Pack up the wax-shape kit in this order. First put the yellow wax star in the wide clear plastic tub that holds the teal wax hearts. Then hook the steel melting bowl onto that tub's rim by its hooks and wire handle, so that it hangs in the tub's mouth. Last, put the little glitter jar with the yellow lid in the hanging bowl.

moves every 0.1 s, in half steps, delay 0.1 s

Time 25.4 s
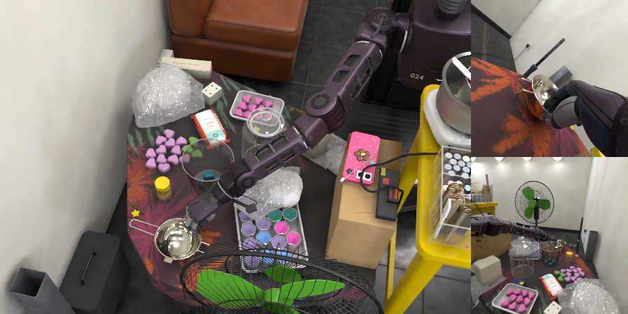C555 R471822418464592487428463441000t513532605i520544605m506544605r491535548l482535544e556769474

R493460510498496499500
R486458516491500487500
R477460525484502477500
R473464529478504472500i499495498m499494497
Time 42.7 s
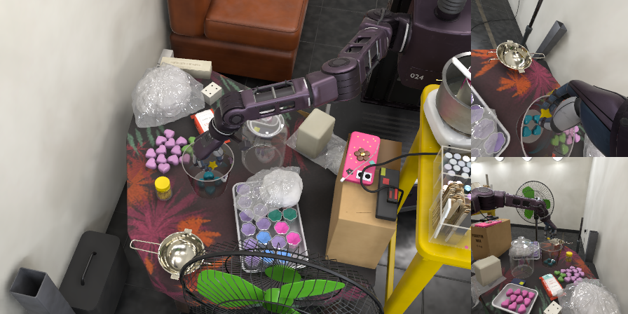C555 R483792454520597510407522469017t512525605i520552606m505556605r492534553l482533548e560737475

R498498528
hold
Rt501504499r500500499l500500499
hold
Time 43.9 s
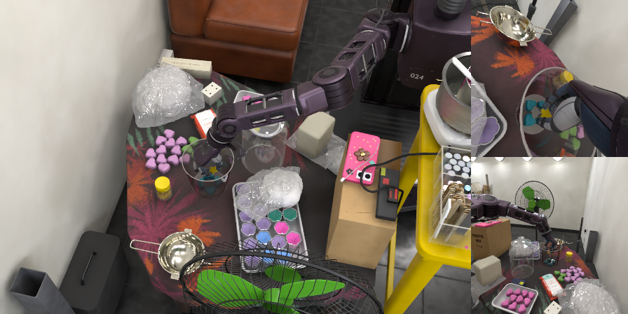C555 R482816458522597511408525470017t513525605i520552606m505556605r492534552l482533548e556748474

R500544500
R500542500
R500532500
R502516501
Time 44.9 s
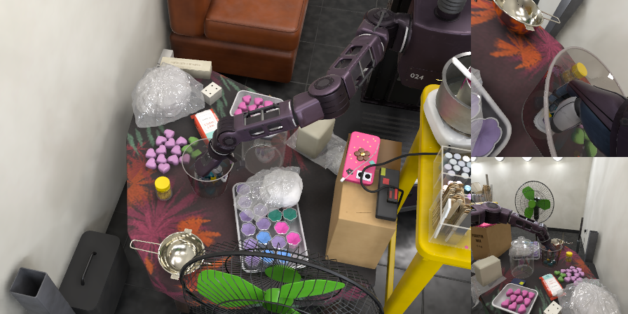C555 R482826458522597511408524470018t512524605i520553606m505557605r492534552l482533548e555755474

Rt500496500i500505500m500505500
Rt500496500
Rt500496500i500505500m500502500r500500501l500500501
Rt500498500m500498500r500500502
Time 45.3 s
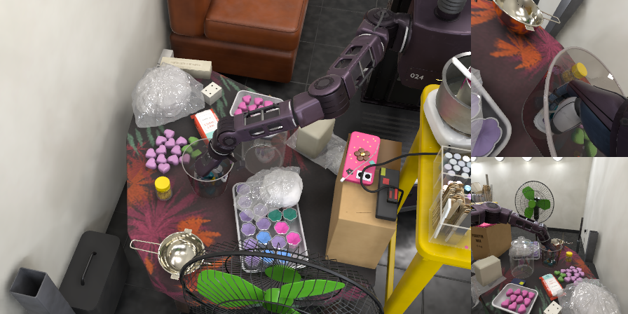C555 R482826458522597511408524470026t512520605i520557606m505561605r492534552l482533548e555754474

Rm500498500
Rr500500502l500500501
Rt500501500
R502484501
R502458501
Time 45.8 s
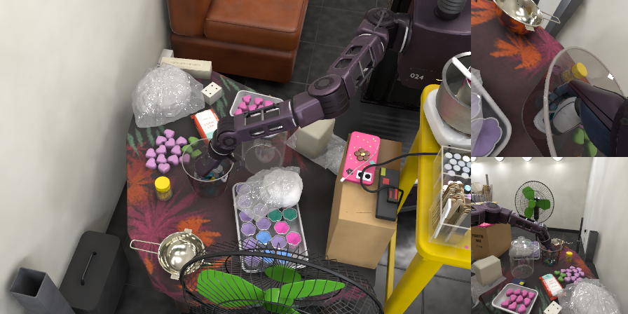C555 R482825458522597511408524470027t512520605i520559606m505559605r492534555l482533549e555754474

R502432501t500500499l501500501e504456502
R500420500
R502416501
R502408501
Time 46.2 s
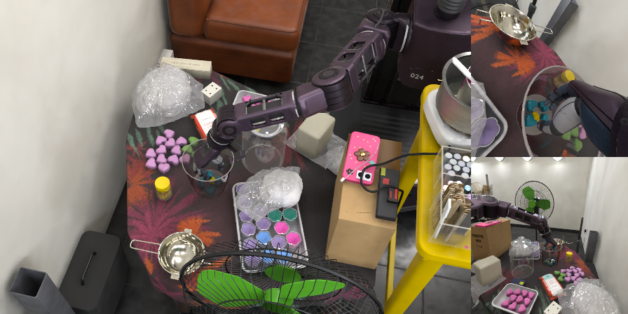C555 R482813458522597511408524470027t512520604i520559606m505559605r492534555l482533550e556747474

R502400501
R500398500e502450514
R502418501
R501456503
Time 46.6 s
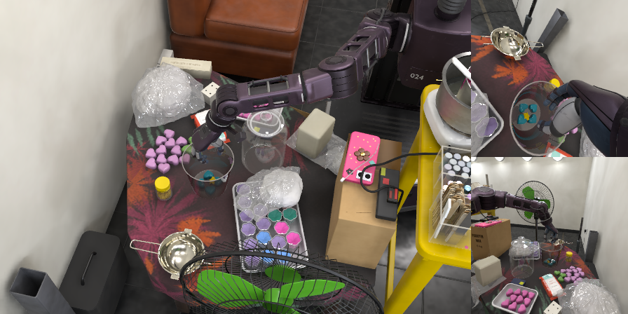C555 R482792458522597511408524470027t512520604i520559606m505559605r492534555l482533550e558736476

R502486501
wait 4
R502500501
hold
hold
hold
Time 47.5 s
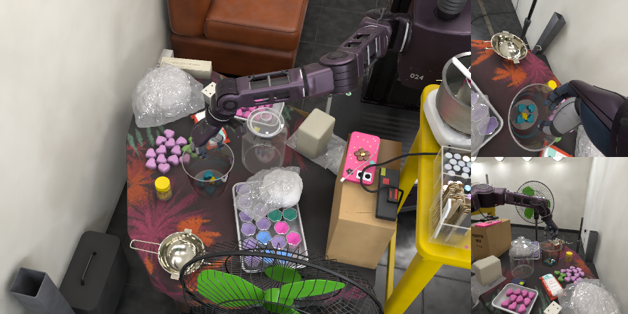C555 R482790458522597511408524470027t512520604i520559606m505559605r492534555l482533550e559735476

R499500479497498505500t501502500i500497499m500498500
R495500458495494511500r500500499l500500499
R494500446495492515500r500499500l500499500
R495498445492492516500t500500501i500501500m500501500
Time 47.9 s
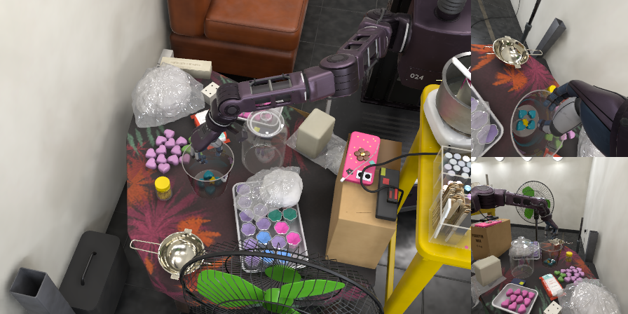C555 R481791452516598510408518466023t513521604i520557605m505557605r492534555l482533549e559738475

R494498446492492516500t500499500m500501500r500500501
R494500446491490515500
R494500446492490516500
R496500447492492516500e500514496
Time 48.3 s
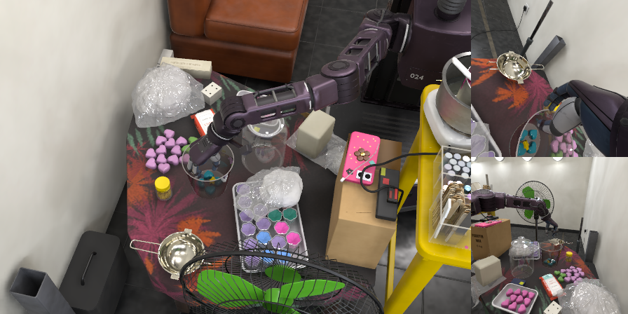C555 R479791440505600505409506460025t513520604i520558605m505558605r492534556l482532550e560741473

R496500447491492515500
R495502449491492515500
R494508451490490517500
R495512454490490517500
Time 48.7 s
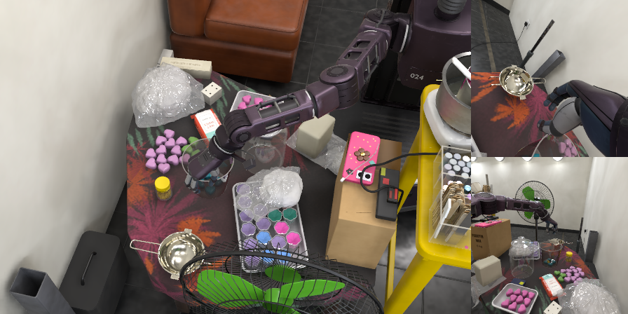C555 R478792431495600501411496455025t513520604i520558605m505558605r492534556l482532550e560744473

R496518456488490516500
R495522458488490516500
R496528461487490518500
R498530466487488518500
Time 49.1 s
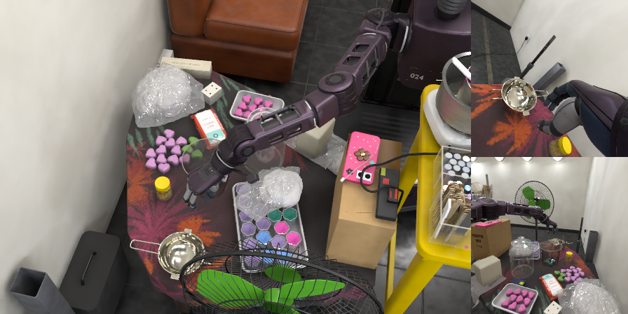C555 R476797421482598491416480449025t513520604i520558605m505558605r492534556l482532550e560751471

R498534471488488516500
R498536475488490516500
R498538477486490516500
R499536478486490516500
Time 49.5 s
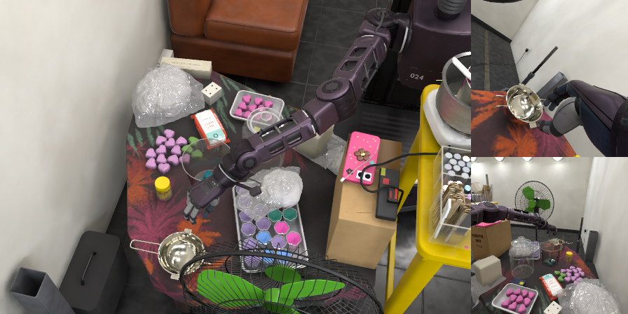C555 R475804415472594481423467445025t513520604i520558605m505558605r492534556l482532550e559755471

R499538479489490515500
R499538479489490515500
R496540480487490514500
R498536481487490514500
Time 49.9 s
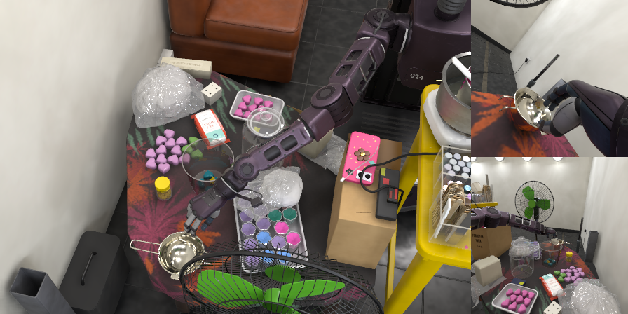C555 R474812410465589472431455444025t513520604i520558605m505558605r492534556l482532550e558764472

R501522485491494509500
R503508493
hold
hold
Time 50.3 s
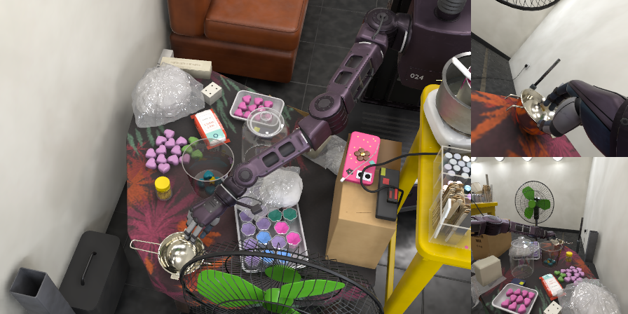C555 R474815408462587468434450443025t513520604i520558605m505558605r492534556l482532550e557770473

hold
R500508500
R502520501
R502526501
R502524501
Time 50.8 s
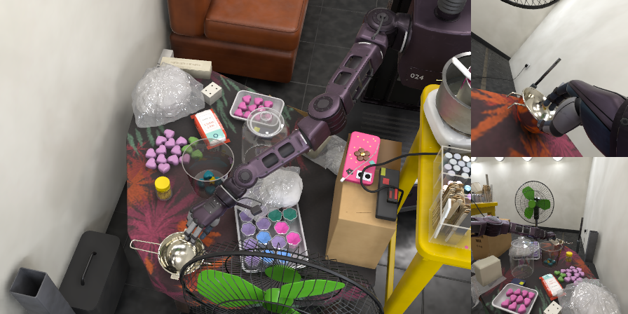C555 R474818408462587468434450443025t513520604i520558605m505558605r492534556l482532550e556773474

R502524501
R502522501
R501514503
R502504501
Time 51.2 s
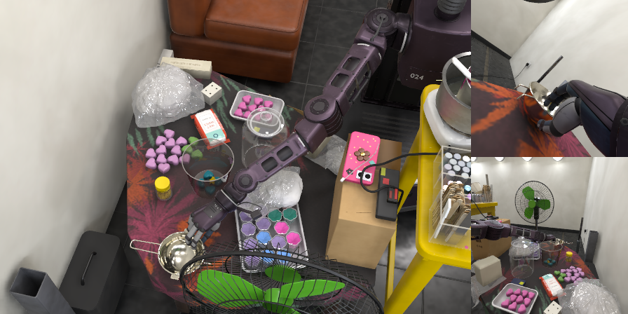C555 R474823408462587468434450443025t513520604i520558605m505558605r492534556l482532550e554777477

hold
Rt500504500i500496500m500495500
hold
Rt500504500i500496500m500495500
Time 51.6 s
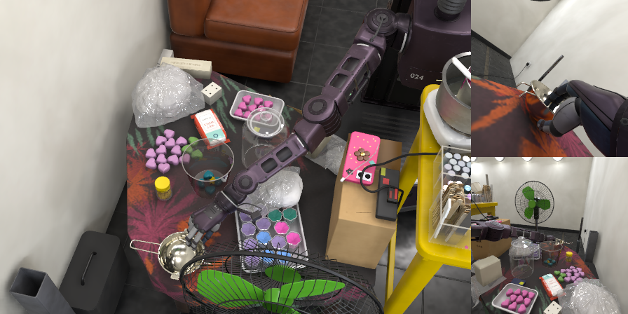C555 R474823408462587468434450443024t513521604i520557605m505557605r492534556l482532550e554777477

Rt500504500i500496500m500495500
Ri500496500m500495500
Rt500503500i500496500m500495500
Rt500503500i500495500m500495500
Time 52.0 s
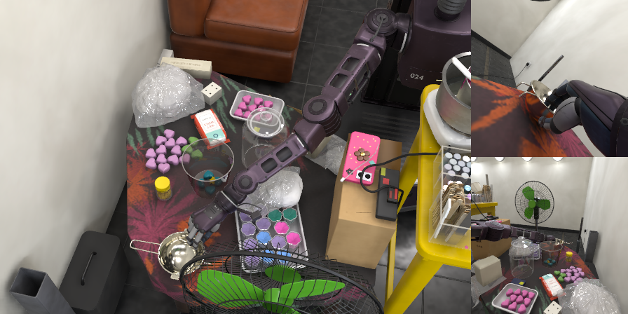C555 R474823408462587468434450443012t513526604i520551605m505550605r492534556l482532550e554777477

Rt499504500i500495500m500495500
Ri500495500m500495500
Rt500504500i500495500m500496500
Rt500503500i500495500
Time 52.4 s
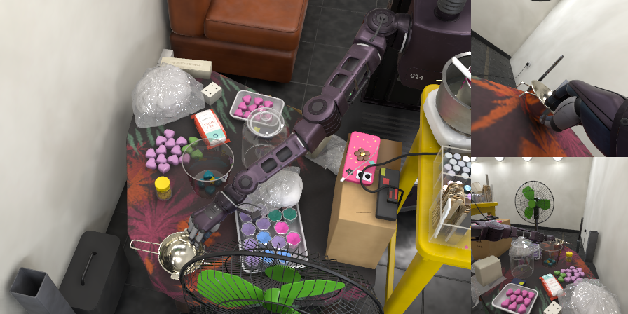C555 R474823408462587468434450443003t512529604i520546605m505544606r492534556l482532550e554777477

Rt501504499i499499499m500498498r500500499
Rt501507497i499498498m500496497r500500497l500500498
Ri499499498l501500498
Rt500508498i499496499m499494498
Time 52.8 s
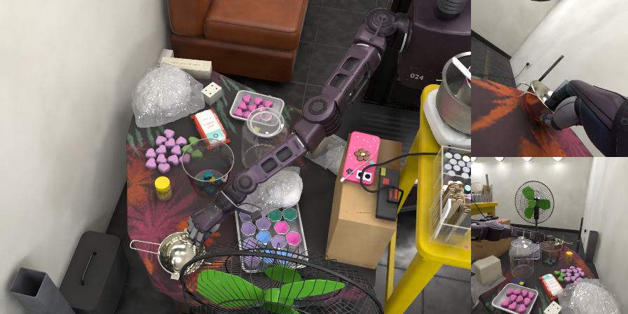C555 R474823408462587468434450443000t513531604i520544605m505543605r492534554l482532549e554777477

Rr500500498l501500498
Rr500500498
Rr500500498l500500498
R502494501
